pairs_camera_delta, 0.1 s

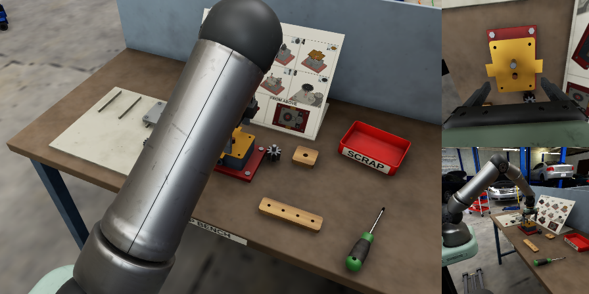R 43 -33 950, 1 71 70, 43 -64 64, 110. Camera 741, -1 -71 -70

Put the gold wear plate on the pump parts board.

position x=+0 y=+11 z=+11 rotation rx=-0.1 ry=+0.1 rz=-0.1
